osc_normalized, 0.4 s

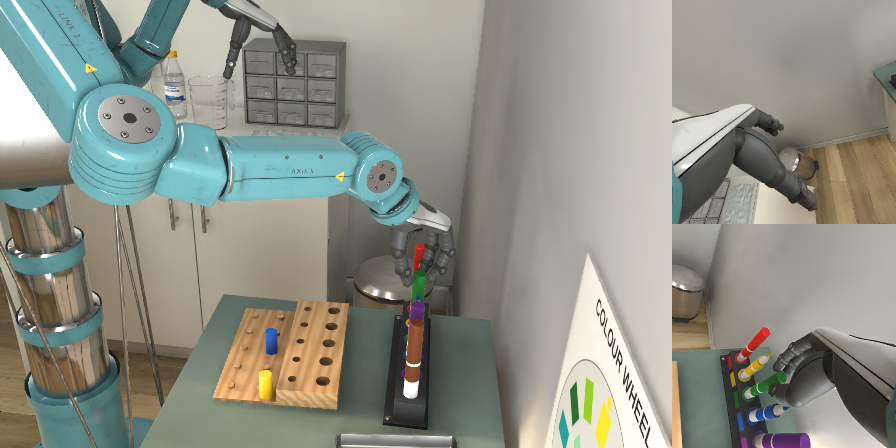R 516 -390 151, 2 2 -100, 98 21 2, 19, tips 15 30 124, 25 62 125, 6 65 125. L 403 71 340, 0 0 -100, -100 0 0, 96, tips 15 12 123, 21 -106 124, 4 -106 125. Base. Camera 135 -1096 630, 30 84 -45, 94 -33 2

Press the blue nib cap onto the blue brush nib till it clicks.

[-0.052, 0.021, 0.153, -0.001, 0.001, 0.072, 0.38, -0.002, -0.038, 0.006, -0.004, 0.032, 0.000, 0.000, 0.023, 0.000, 0.000, 0.000, 0.000, 0.000, 0.000, 0.000, -1.00, 0.000, 0.000, 0.000, 0.000, 0.000, 0.000, 0.000, 0.000, 0.000, 0.000, 0.000, 0.000]
